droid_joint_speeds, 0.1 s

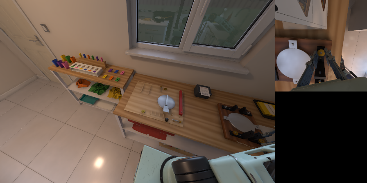R joints 62 72 19 43 -20 67 -155, 417 -564 67, 0 0 -100, -96 -29 0, 27. Torso joints 396. Base. Camera -6 161 730, 62 22 -75, 33 -94 0

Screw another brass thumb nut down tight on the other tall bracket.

[-0.11, -0.04, -0.34, 0.01, 0.36, -0.05, 1.96, 0.85, 0.000, 0.000, 0.000, 0.00]
